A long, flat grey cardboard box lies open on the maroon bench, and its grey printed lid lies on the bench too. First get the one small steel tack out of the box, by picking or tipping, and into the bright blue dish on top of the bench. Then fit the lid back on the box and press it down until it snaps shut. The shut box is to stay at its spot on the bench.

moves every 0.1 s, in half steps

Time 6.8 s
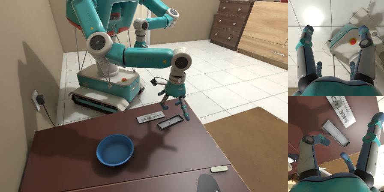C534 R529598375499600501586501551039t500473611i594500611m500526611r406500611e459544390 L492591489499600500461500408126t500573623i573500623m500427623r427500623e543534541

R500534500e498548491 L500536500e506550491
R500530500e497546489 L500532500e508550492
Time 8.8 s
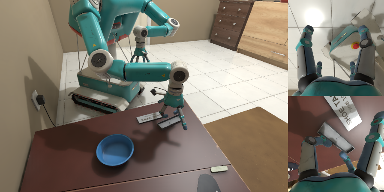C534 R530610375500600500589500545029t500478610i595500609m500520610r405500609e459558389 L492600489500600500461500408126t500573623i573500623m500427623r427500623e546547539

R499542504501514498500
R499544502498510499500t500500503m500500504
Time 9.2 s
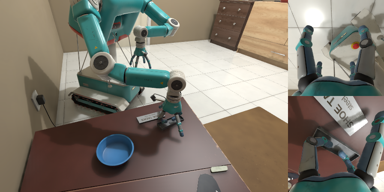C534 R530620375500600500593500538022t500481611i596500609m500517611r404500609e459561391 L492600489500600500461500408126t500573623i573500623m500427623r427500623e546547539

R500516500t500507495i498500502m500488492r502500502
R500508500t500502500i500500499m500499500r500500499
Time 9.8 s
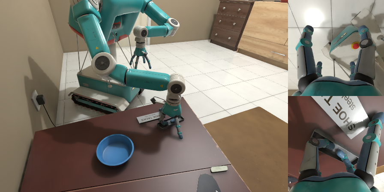C534 R530622375500600500593500538012t500486610i594500611m500512610r406500611e460561392 L492600489500600500461500408126t500573623i573500623m500427623r427500623e546547539

Ri502500498m500504502r498500498
Rt500502501m500497501
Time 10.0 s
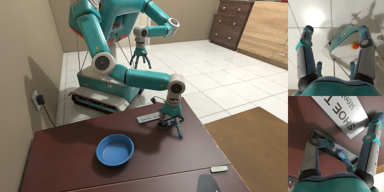C534 R530622375500600500593500538014t500486610i594500611m500513610r406500611e460561392 L492600489500600500461500408126t500573623i573500623m500427623r427500623e546547539

Rt500504501
Rm500496501r497500497
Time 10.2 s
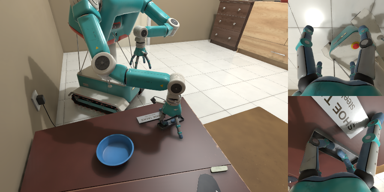C534 R530622375500600500593500538013t500487611i593500611m500513611r407500611e460561392 L492600489500600500461500408126t500573623i573500623m500427623r427500623e546547539

Rt500504500i503500497m500495500
Rt500504500m500496500
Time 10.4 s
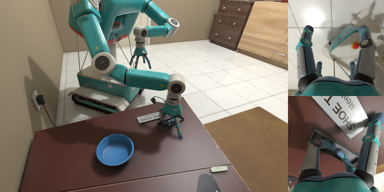C534 R530622375500600500593500538008t500490611i593500611m500511611r407500611e460561392 L492600489500600500461500408126t500573623i573500623m500427623r427500623e546547539

R498500501t500504500m500495500
Rt500504501m500496501
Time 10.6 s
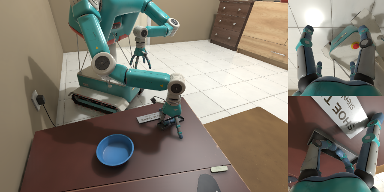C534 R530622375500600500593500538001t500493610i593500611m500507610r407500611e460561392 L492600489500600500461500408126t500573623i573500623m500427623r427500623e546547539

Rt500504501m500496501
Rt500500499i503500497m500499499r497500497
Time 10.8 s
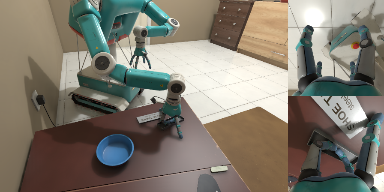C534 R530622375500600500593500538000t500494611i593500612m500506611r407500611e460561392 L492600489500600500461500408126t500573623i573500623m500427623r427500623e546547539

Ri502500499m500499498r499500499
R498500499i501500499
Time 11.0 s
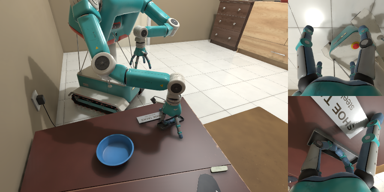C534 R530622375500600500593500538000t500494610i593500612m500506611r407500612e460561392 L492600489500600500461500408126t500573623i573500623m500427623r427500623e546547539

Rt500502500m500498499r499500500
Ri499500501
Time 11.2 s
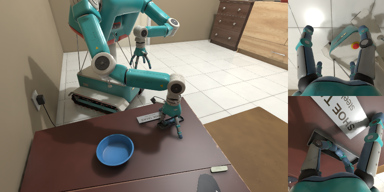C534 R530622375500600500593500538000t500493610i593500611m500506610r408500612e460561392 L492600489500600500461500408126t500573623i573500623m500427623r427500623e546547539

Ri497500502
Rr501500501
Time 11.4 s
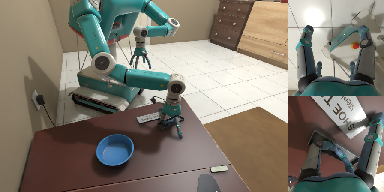C534 R530622375500600500593500538000t500494611i593500612m500506611r407500612e460561392 L492600489500600500461500408126t500573623i573500623m500427623r427500623e546547539

Rt500501499i498500501r503500502
R500492500i498500501
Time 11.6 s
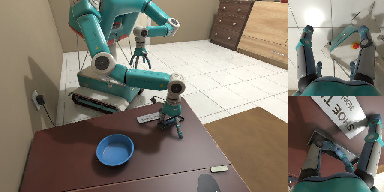C534 R530622375500600500593500538000t500494611i591500613m500506611r407500612e460561392 L492600489500600500461500408126t500573623i573500623m500427623r427500623e546547539

R500482500r501500501
R500466500500498500500r501500501
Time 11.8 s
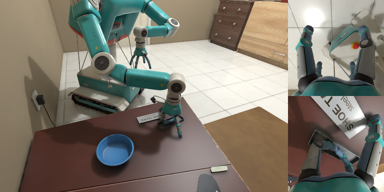C534 R530621375500600500593500538000t500494611i589500614m500506611r410500613e459561392 L492600489500600500461500408126t500573623i573500623m500427623r427500623e546547539

R498454499500496500500
R488442490500490500500r500500499
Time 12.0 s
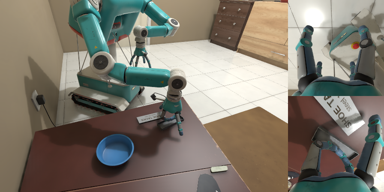C534 R530616375500600500592500539000t500494611i589500614m500506611r410500614e459560390 L492600489500600500461500408126t500573623i573500623m500427623r427500623e546547539

R472436481500484500500
R450452465500476500500r500500499
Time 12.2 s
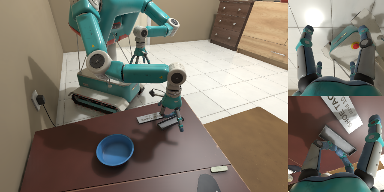C534 R527609373500600500590500545000t500494611i589500614m500506611r410500614e456558387 L492600489500600500461500408126t500573623i573500623m500427623r427500623e546547539

R433476451500468500500
R424492446500466500500
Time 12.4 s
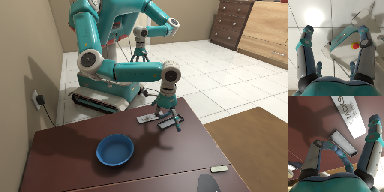C534 R522607369500600500585500552000t500494611i589500614m500506611r410500613e449556383 L492600489500600500461500408126t500573623i573500623m500427623r427500623e546547539

R422498446501466498500
R423502444502466501500
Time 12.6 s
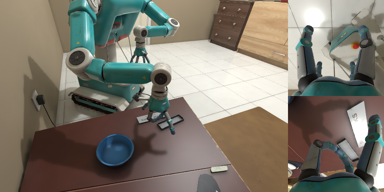C534 R513607364500600500578500563000t500494611i589500614m500506611r410500613e440554380 L492600489500600500461500408126t500573623i573500623m500427623r427500623e546547539

R421500443502466501500
R423500444500466500500
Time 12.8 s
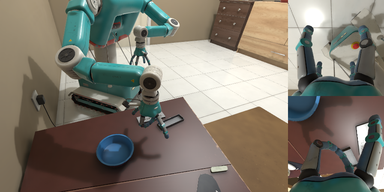C534 R505607357500600500569500573000t500494611i589500614m500506611r410500613e433551377 L492600489500600500461500408126t500573623i573500623m500427623r427500623e546547539

R421500443500466500500
R421500443500466500500
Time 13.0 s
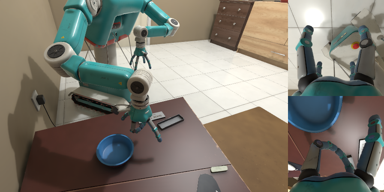C534 R494607350500600500556500583000t500494611i589500614m500506611r410500613e426548376 L492600489500600500461500408126t500573623i573500623m500427623r427500623e546547539

R422500446500468500500
R429500450500470500500
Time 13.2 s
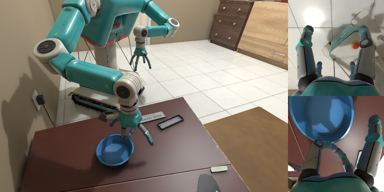C534 R485608344500600500545500589000t500494611i589500614m500506611r410500613e420545375 L492600489500600500461500408126t500573623i573500623m500427623r427500623e546547539

R438500455498472499500
R452500465498478499500
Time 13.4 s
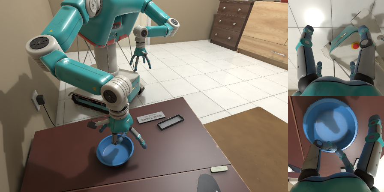C534 R478608339500600500535500594000t500494611i589500614m500506611r410500613e416542374 L492600489500600500461500408126t500573623i573500623m500427623r427500623e546547539

R465498477500486500500
R481498488
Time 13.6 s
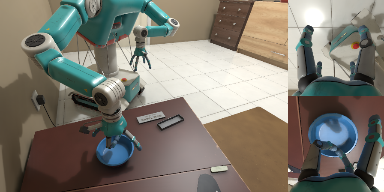C534 R474608336500600500529500596000t500494611i589500614m500506611r410500613e414541374 L492600489500600500461500408126t500573623i573500623m500427623r427500623e546547539

R495498496500498500500
hold
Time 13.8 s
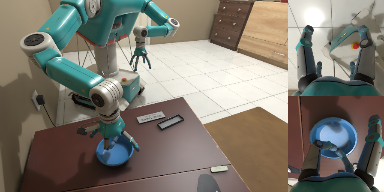C534 R474608336500600500529500596000t500494611i589500614m500506611r410500613e413540374 L492600489500600500461500408126t500573623i573500623m500427623r427500623e546547539

hold
hold
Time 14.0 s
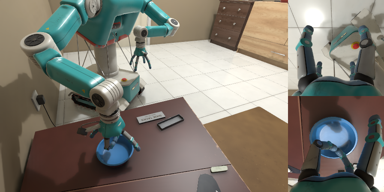C534 R474608336500600500528500596000t500494611i589500614m500506611r410500613e414541374 L492600489500600500461500408126t500573623i573500623m500427623r427500623e546547539

hold
hold
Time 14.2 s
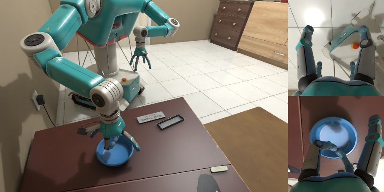C534 R474608336500600500528500596000t500494611i589500614m500506611r410500613e414541374 L492600489500600500461500408126t500573623i573500623m500427623r427500623e546547539

R499496502
hold
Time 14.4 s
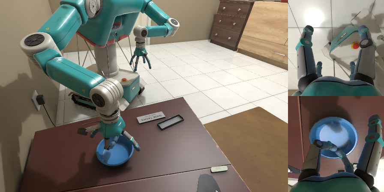C534 R474608336500600500528500596000t500494611i589500614m500506611r410500613e414541374 L492600489500600500461500408126t500573623i573500623m500427623r427500623e546547539

hold
hold
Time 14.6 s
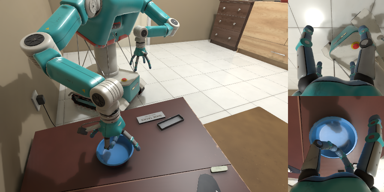C534 R474608336500600500528500596000t500494611i589500614m500506611r410500613e413540374 L492600489500600500461500408126t500573623i573500623m500427623r427500623e546547539

R502512494
R503528488
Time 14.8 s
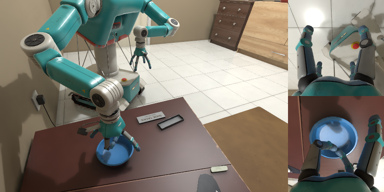C534 R474609335500600500528500596000t500494611i589500614m500506611r410500613e414541374 L492600489500600500461500408126t500573623i573500623m500427623r427500623e546547539

R502534492
R501530498
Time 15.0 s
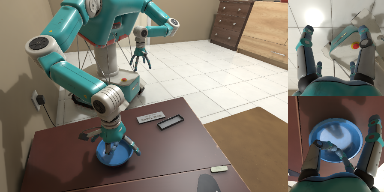C534 R474613334500600500528500596000t500494611i589500614m500506611r410500613e416543375 L492600489500600500461500408126t500573623i573500623m500427623r427500623e546547539

R500518500t500501500m500499500
Rt500499500m500501500
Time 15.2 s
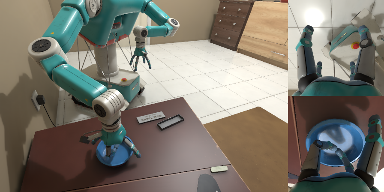C534 R474616334500600500528499596000t500494611i589500614m500506611r410500613e417545375 L492600489500600500461500408126t500573623i573500623m500427623r427500623e546547539

Rt500497500m500502500
Rt500496500m500504500
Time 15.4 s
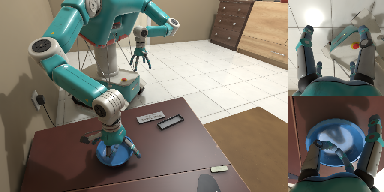C534 R474616334500600500528500596000t500493611i589500614m500507611r410500613e417545375 L492600489500600500461500408126t500573623i573500623m500427623r427500623e546547539

Rt500494500i502500498m500506500r498500499
Rt500495500i505500497m500506500r496500498
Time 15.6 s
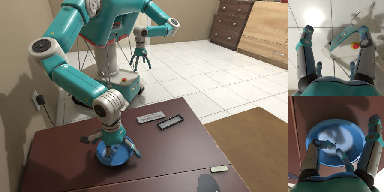C534 R474616334500600500528500596005t500490611i589500614m500509611r410500613e417545375 L492600489500600500461500408126t500573623i573500623m500427623r427500623e546547539

Rr495500497
Ri504500497r496500497
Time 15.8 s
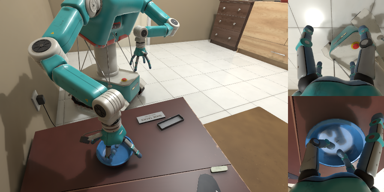C534 R474616334500600500528500596011t500487611i594500611m500512611r406500611e417545375 L492600489500600500461500408126t500573623i573500623m500427623r427500623e546547539

Ri502500498
hold
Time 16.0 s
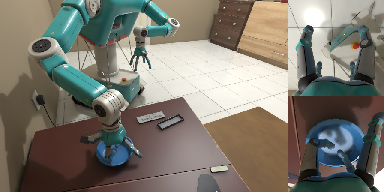C534 R474616334500600500528500596013t500487611i593500611m500513611r405500610e417545375 L492600489500600500461500408126t500573623i573500623m500427623r427500623e546547539

Ri503500497r498500498
Ri503500497r498500498
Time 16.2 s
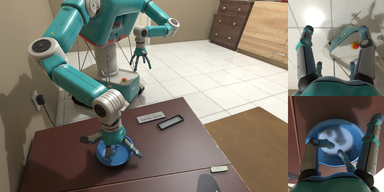C534 R474616334500600500528500596013t500487611i593500612m500513611r405500610e417545375 L492600489500600500461500408126t500573623i573500623m500427623r427500623e546547539

hold
Rr498500498
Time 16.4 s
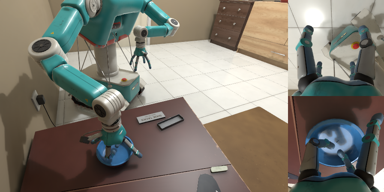C534 R474616334500600500528500596013t500487611i592500612m500513611r405500610e417545375 L492600489500600500461500408126t500573623i573500623m500427623r427500623e546547539

R500494500t500495500m500504500
R500480500500498500500t500487501m500513500
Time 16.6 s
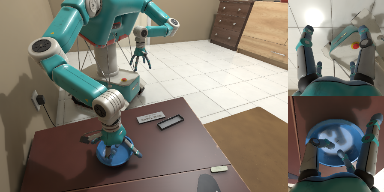C534 R474616334500600500528500596014t500486611i592500612m500514611r405500610e417545375 L492600489500600500461500408126t500573623i573500623m500427623r427500623e546547539

R501464502500496500500t500482501m500518501
R510454515500490500500t500486501
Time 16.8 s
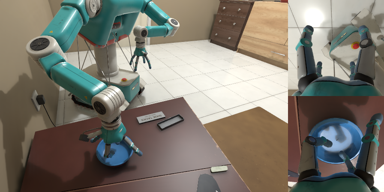C534 R475612334500600500527500596033t500476612i592500612m500523611r405500610e416543374 L492600489500600500461500408126t500573623i573500623m500427623r427500623e546547539

R521450533500484500500
R536466554500478500500
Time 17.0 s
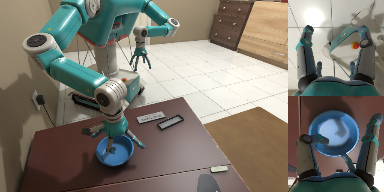C534 R477607338500600500521500598048t500469612i592500612m500530612r405500610e415540374 L492600489500600500461500408126t500573623i573500623m500427623r427500623e546547539

R548486572500472500500
R556500581500470500500
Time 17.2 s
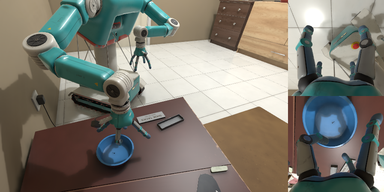C534 R481606343500600500514500599050t500468612i592500612m500531612r405500610e416541374 L492600489500600500461500408126t500573623i573500623m500427623r427500623e546547539

R556504581500470500500
R556504581501470498500
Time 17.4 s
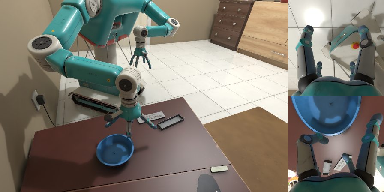C534 R487606352500600499502501600050t500468612i592500612m500532612r405500610e419543374 L492600489500600500461500408126t500573623i573500623m500427623r427500623e546547539

R554504580502470499500
R554504580502470501500e542532512
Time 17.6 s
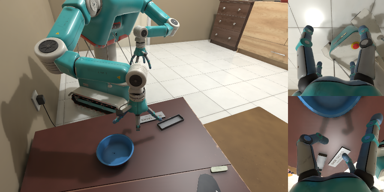C534 R494607363500600500488500599050t500468612i592500612m500532612r405500610e423545375 L492600489500600500461500408126t500573623i573500623m500427623r427500623e546547539

R554506580500470500500
R550504573500474500500
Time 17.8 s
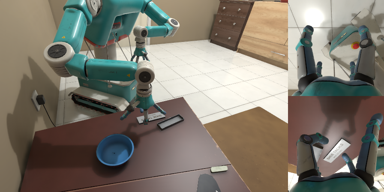C534 R500609372500600500476500597050t500468612i592500612m500532612r405500610e428549376 L492600489500600500461500408126t500573623i573500623m500427623r427500623e546547539

R542502562500478500500
R532502549501482498500
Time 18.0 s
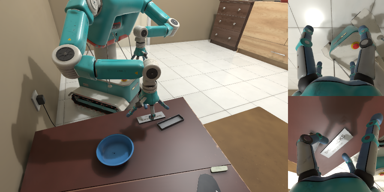C534 R505609379500600500468500595050t500468612i592500612m500532612r405500610e433551378 L492600489500600500461500408126t500573623i573500623m500427623r427500623e546547539

R521500535501486498500
R511498518
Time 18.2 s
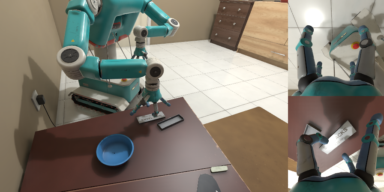C534 R507609382500600500464500593050t500468612i592500612m500532612r405500610e436552378 L492600489500600500461500408126t500573623i573500623m500427623r427500623e546547539

hold
R500498500
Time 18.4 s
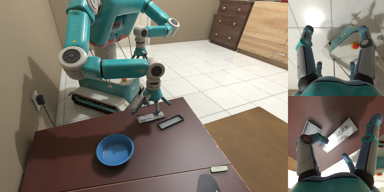C534 R509609384500600500462500593050t500468612i592500612m500532612r405500610e436553379 L492600489500600500461500408126t500573623i573500623m500427623r427500623e546547539

hold
R498500499
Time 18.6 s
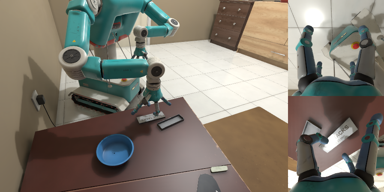C534 R509610384500600500462500593050t500468612i592500612m500532612r405500610e436553379 L492600489500600500461500408126t500573623i573500623m500427623r427500623e546547539

R498510499500504500500
R498524499500508500500
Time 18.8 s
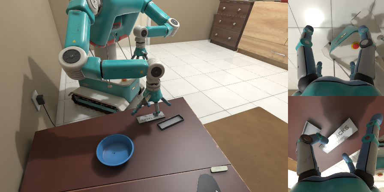C534 R509611384500600500463500593050t500468612i592500612m500532612r405500610e436553379 L492600489500600500461500408126t500573623i573500623m500427623r427500623e546547539

R498536501500510500500
R498542501500508500500
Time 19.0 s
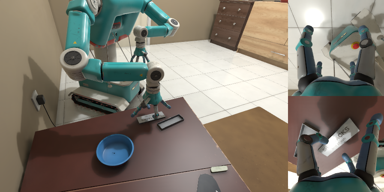C534 R508615384500600500467500594050t500468612i592500612m500532612r405500610e436555380 L492600489500600500461500408126t500573623i573500623m500427623r427500623e546547539

R498536499
R500526500498502499500
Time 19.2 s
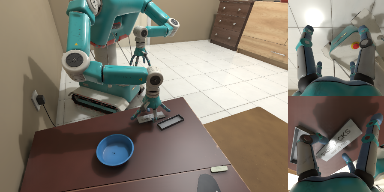C534 R508620384500600500468500595050t500468612i592500612m500532612r405500610e437557381 L492600489500600500461500408126t500573623i573500623m500427623r427500623e546547539

R500516500
R500512500
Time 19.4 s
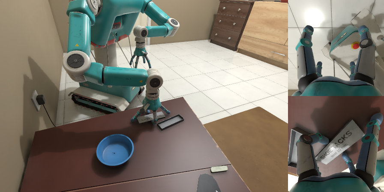C534 R508622383500600500469500595050t500468612i592500612m500532612r405500610e437558382 L492600489500600500461500408126t500573623i573500623m500427623r427500623e546547539

hold
hold
